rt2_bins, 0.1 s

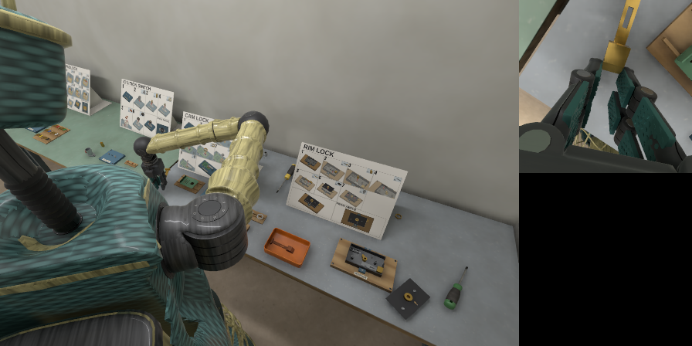R 689 65 57, 0 1 -100, -23 -97 -1, 19. Base. Camera -252 -272 976, 70 -11 -71, -19 -98 -3

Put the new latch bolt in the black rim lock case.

0 126 120 137 128 127 162 232 128 128 128
